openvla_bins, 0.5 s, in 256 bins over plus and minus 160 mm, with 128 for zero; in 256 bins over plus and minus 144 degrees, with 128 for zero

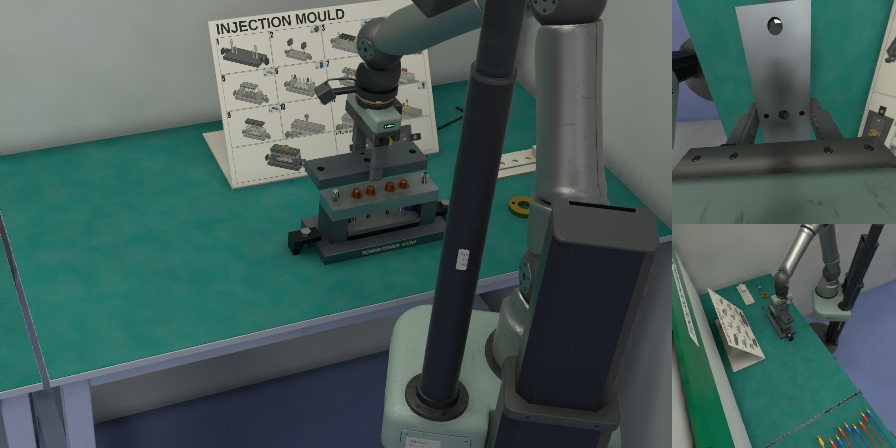R 52 -102 1813, -8 79 61, -40 -58 71, 58. Base. Camera 1173, 7 -79 -61

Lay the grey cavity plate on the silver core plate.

146 136 143 128 128 128 110 128 128 128
